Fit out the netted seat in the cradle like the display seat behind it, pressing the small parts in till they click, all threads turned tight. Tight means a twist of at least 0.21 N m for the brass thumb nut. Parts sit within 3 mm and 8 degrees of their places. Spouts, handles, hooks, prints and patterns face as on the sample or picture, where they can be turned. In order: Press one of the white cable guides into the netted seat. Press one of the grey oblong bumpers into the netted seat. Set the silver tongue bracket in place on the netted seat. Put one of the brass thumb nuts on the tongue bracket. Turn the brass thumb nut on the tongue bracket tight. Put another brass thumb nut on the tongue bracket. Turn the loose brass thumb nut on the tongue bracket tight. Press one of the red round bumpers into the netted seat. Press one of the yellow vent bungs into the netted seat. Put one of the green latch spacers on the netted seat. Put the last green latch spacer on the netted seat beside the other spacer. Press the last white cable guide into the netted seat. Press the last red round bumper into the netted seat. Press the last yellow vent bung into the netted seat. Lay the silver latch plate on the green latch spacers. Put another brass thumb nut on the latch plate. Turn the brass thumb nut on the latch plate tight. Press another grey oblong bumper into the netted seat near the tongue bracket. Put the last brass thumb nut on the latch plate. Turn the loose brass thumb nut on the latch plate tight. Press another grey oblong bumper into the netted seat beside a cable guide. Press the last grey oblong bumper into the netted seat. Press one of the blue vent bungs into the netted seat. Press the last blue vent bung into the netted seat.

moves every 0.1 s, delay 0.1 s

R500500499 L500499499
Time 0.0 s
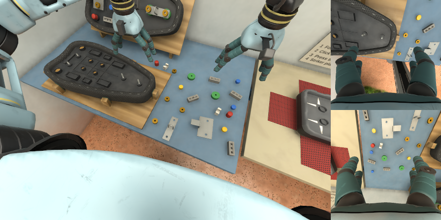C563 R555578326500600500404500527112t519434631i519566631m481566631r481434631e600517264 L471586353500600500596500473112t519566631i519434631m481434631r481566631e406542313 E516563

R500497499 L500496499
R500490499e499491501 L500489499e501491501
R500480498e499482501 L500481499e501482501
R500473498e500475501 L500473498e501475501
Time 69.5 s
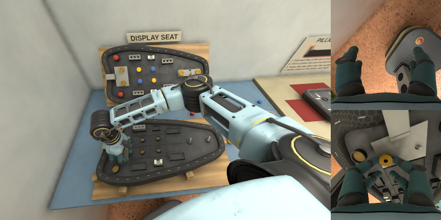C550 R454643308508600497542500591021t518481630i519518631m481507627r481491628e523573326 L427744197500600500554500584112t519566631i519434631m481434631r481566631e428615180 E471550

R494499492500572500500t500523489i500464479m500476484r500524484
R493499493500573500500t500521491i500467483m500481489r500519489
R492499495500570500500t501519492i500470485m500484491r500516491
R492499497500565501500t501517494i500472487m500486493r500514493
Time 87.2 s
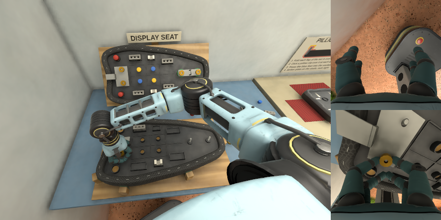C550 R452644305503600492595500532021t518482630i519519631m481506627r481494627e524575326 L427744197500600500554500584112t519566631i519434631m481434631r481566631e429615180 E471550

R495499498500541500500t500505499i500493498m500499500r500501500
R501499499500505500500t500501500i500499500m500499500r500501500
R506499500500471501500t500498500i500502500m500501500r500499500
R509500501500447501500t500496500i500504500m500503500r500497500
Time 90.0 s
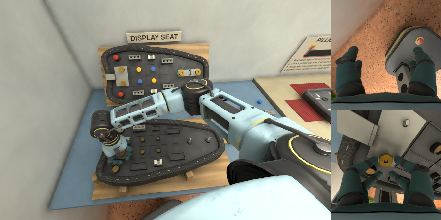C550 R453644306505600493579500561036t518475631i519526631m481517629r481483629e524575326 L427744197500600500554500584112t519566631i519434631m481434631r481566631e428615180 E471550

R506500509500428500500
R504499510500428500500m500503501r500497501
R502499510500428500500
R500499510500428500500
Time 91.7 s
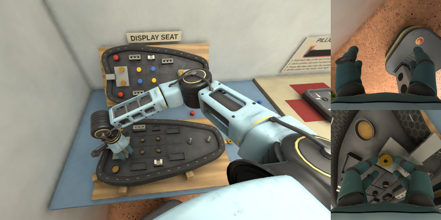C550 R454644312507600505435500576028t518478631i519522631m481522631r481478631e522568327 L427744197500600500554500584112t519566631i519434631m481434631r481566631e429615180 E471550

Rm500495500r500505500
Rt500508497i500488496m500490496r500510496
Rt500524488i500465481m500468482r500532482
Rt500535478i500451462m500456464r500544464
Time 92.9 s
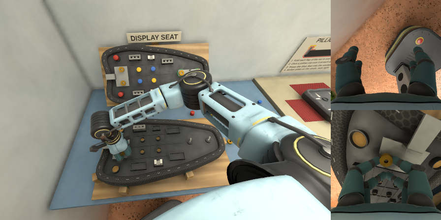C550 R455644311508600503467500594019t518483630i519518631m481505626r481495626e522569327 L427744197500600500554500584112t519566631i519434631m481434631r481566631e428615180 E471550

R501499493500550500500
R500499494500544500500
R500499495500535500500
R500499496500528501500
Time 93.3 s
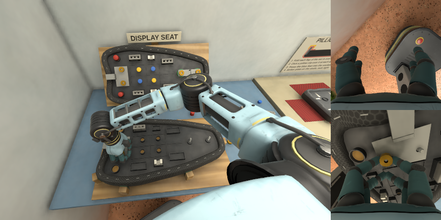C550 R455644308509600498528500596019t519483630i519518631m481505626r481495626e523572326 L427744197500600500554500584112t519566631i519434631m481434631r481566631e428615180 E471550

R500499497500524501500
R500499498500523501500
R500499498500522500500
R500499498500521500500
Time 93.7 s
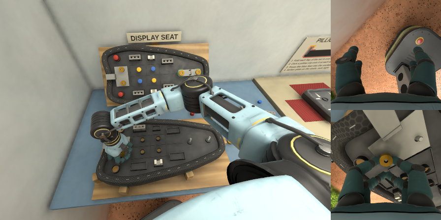C550 R454644307507600496554500584019t519483630i519518631m481505626r481495626e523573326 L427744197500600500554500584112t519566631i519434631m481434631r481566631e429615180 E471550

R499499498500521500500
R499499498500521500500
R499499498500522500500
R499499498500522501500
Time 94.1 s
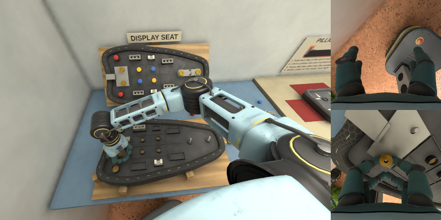C550 R454644306506600494570500571019t519483630i519518631m481505626r481495626e523574326 L427745197500600500554500584112t519566631i519434631m481434631r481566631e429615180 E471550

R499499499500522501500
R499499499500521501500
R499499499500521500500
R499499499500521500500
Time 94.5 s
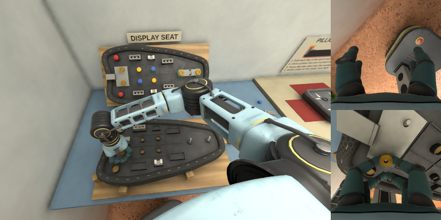C550 R453644306505600493585500552019t519483630i519518631m481505626r481495626e524575326 L427745197500600500554500584112t519566631i519434631m481434631r481566631e429615180 E471550

R499499499500521500500
R499499499500522501500
R499499499500522501500
R499499500500522501500
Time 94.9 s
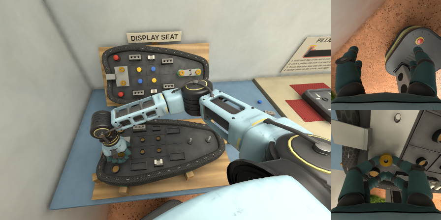C550 R452644305503600492595500530019t519483630i519518631m481505626r481495626e524576326 L427745197500600500554500584112t519566631i519434631m481434631r481566631e429615180 E471550

R499499500500521500500
R499499500500521500500
R499499500500521500500
R499499500500520500500
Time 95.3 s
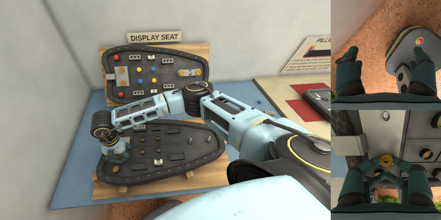C550 R451644305501600491600500503018t519483630i519518631m481505626r481495626e525577325 L427745197500600500554500584112t519566631i519434631m481434631r481566631e429615180 E471550

R500499500501515500500
hold
hold
Rt500533480i501452460
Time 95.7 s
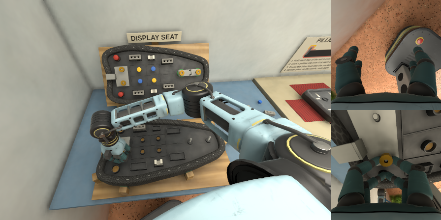C550 R450644305500600492599499488018t519483630i519518631m481505626r481495626e525577325 L427745197500600500554500584112t519566631i519434631m481434631r481566631e429615180 E471550

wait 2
Rt500519492i501470485m500481488r500519488
Rt501500500i500501500m500499500r500499500
Rt500498500i500502500m500502500r500498500
Rt500497500i500504500m500504500r500496500
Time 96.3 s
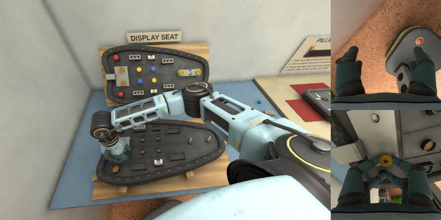C550 R450644305499600492599500487022t519481631i519519631m481506626r481493626e525577325 L427745197500600500554500584112t519566631i519434631m481434631r481566631e429615180 E471550

Rt500495500i500506500m500510502r500491502
Rt500494500m500513503r500487503
Ri500503500m500513504r500487504
Rt500499500m500510503r500490503
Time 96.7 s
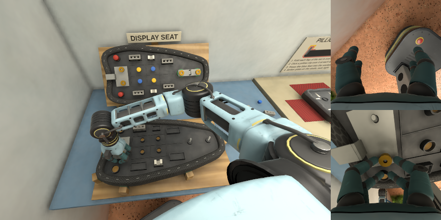C550 R450644305499600492599500487032t518476631i519524631m481514628r481486628e524577325 L427744197500600500554500584112t519566631i519434631m481434631r481566631e428615180 E471550

R502499499500491501500
R505499500500475501500m500504501
R508499501500456500500r500498500
R510499502500442500500
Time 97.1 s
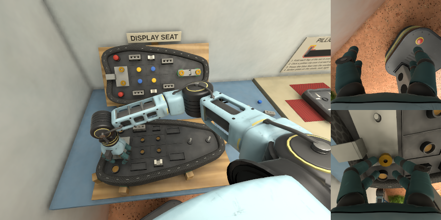C550 R450644305500600492600500497034t518475631i519525631m481523631r481477631e525577325 L427744197500600500554500584112t519566631i519434631m481434631r481566631e429615180 E471550

R510500503500436500500r500499500
R508500503499438500500m500501500
R506499504500451500500
R504499502500470500500
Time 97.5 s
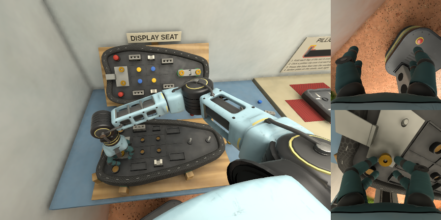C550 R453644306505600493581500559034t518475631i519525631m481524631r481476631e524574326 L427744197500600500554500584112t519566631i519434631m481434631r481566631e429615180 E471550

R503499501500486500500
hold
hold
hold
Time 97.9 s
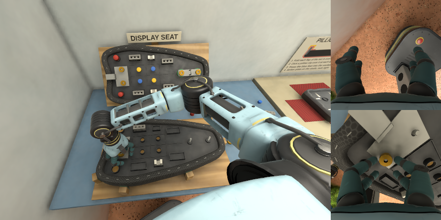C550 R454644307507600495562500578034t518475631i519525631m481525631r481476631e524573326 L427744197500600500554500584112t519566631i519434631m481434631r481566631e429615180 E471550

R502500500500494500500
R502500500500489500500t500505500i500494500m500494500r500505500
R502500500500490500500t500504500i500495499m500494499r500505499
Rt500516495i500475491m500475491r500525491
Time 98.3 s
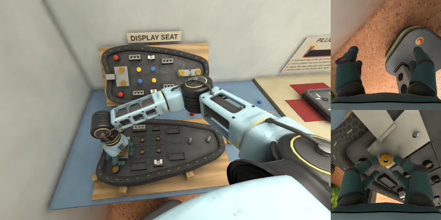C550 R454644307507600495556500583027t518478631i519522631m481521631r481479631e523573326 L427744197500600500554500584112t519566631i519434631m481434631r481566631e429615180 E471550

Rt500504500i500499500m500495500r500504500
Rt500498501i500502501m500499502r500501502
Rt500508498i500487496m500495499r500505499
Rt500524489i500463480m500471482r500529483
